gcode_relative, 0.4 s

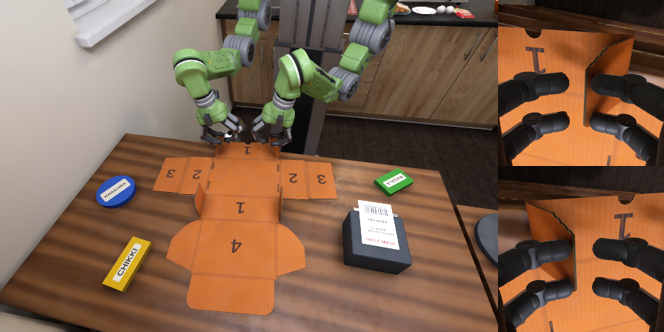R 445 -148 58, -7 24 -97, -27 93 25, 16, tips 18 -15 130, 18 17 131, -18 17 131, -18 -15 130. L 406 -13 56, 7 -24 -97, -27 93 -25, 16, tips 18 15 130, 18 -17 130, -18 -17 130, -18 15 131. Base. Camera 945 148 597, -59 -26 -76, -35 93 -4

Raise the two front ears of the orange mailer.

T1 G91 G1 X-3.4 Y11.9 Z-32.9 A1.2 B0.1 C0.0 S18.3
T1 M100 (thumb) 0.0 -0.9 -0.4
T1 M100 (ring) 0.0 -1.9 0.3
T2 G91 G1 X3.4 Y-11.6 Z-32.7 A-1.4 B-0.3 C0.0 S18.4
T2 M100 (thumb) 0.0 1.7 -0.2
T2 M100 (ring) 0.0 -0.2 -1.5
